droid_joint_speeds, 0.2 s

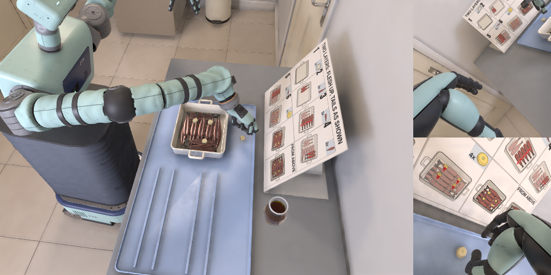R joints 121 26 -106 54 -119 80 -120, 721 -53 52, 2 -1 -100, 90 -43 2, 14, tips 14 21 90, 15 58 92, 5 37 62. L joints 91 112 -38 126 131 -97 75, 434 323 225, 0 0 -100, -100 0 0, 81, tips 13 10 103, 18 -89 104, 3 -90 105. Torso joints 140. Base. Camera 725 -654 827, -12 58 -81, 98 20 0

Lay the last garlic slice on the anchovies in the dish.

[0.00, -0.01, 0.00, -0.03, 0.00, 0.00, -0.01, 0.83, 0.000, 0.000, 0.000, 0.000, 0.000, 0.000, 0.000, 0.000, 0.000, 0.00, 0.00, 0.00, 0.00, 0.00, 0.00, 0.00, 0.00, 0.000, 0.000, 0.000, 0.000, 0.000, 0.000, 0.000, 0.000, 0.000, 0.000, 0.000, 0.000, 0.00]
